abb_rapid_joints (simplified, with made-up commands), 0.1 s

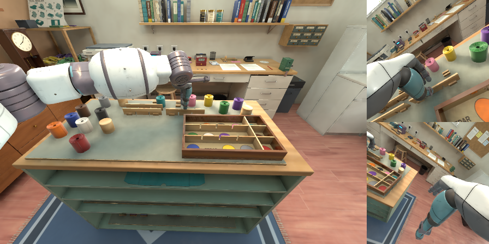R joints 36 81 48 116 88 -103 20, 511 -557 336, 0 0 -100, 100 0 0, 119, tips 21 -14 152, 30 130 154, 6 130 155. L joints 128 33 -91 98 53 -76 73, 867 38 81, 8 0 -100, -100 -4 -8, 18, tips 21 -39 153, 29 -77 155, 5 -77 154. Torso joints 288. Base. Head 4 38. Camera 262 6 431, 79 6 -61, 7 -100 0
T_ROB_R: MoveAbsJ [35.7,81.2,48.5,115.8,88.4,-103.0,19.6], v10, fine, tool0;
T_ROB_R: g_MoveTo 119.0;
T_ROB_R: Set_thumb [21.3,-13.6,151.9];
T_ROB_R: Set_index [29.9,129.6,153.6];
T_ROB_R: Set_middle [5.8,130.3,154.5];
T_ROB_L: MoveAbsJ [128.0,32.9,-90.8,98.3,52.9,-75.5,72.8], v10, fine, tool0;
T_ROB_L: g_MoveTo 18.2;
T_ROB_L: Set_thumb [21.4,-38.6,152.9];
T_ROB_L: Set_index [29.4,-77.1,154.8];
T_ROB_L: Set_middle [5.4,-77.1,154.3];
Set_torso [288.1];
Set_base [0.0,0.0,0.0];
Set_head [4.0,37.6];

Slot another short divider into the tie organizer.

T_ROB_R: Set_thumb [21.3,-13.5,151.9];
T_ROB_R: Set_index [30.0,129.5,153.6];
T_ROB_L: MoveAbsJ [126.2,32.9,-91.4,98.4,50.9,-74.4,73.7], v150, fine, tool0;
T_ROB_L: Set_thumb [21.5,-37.9,152.9];
T_ROB_L: Set_index [29.4,-77.2,154.8];
T_ROB_L: Set_middle [5.4,-77.2,154.3];
Set_base [0.0,0.1,0.0];
Set_head [3.8,37.6];
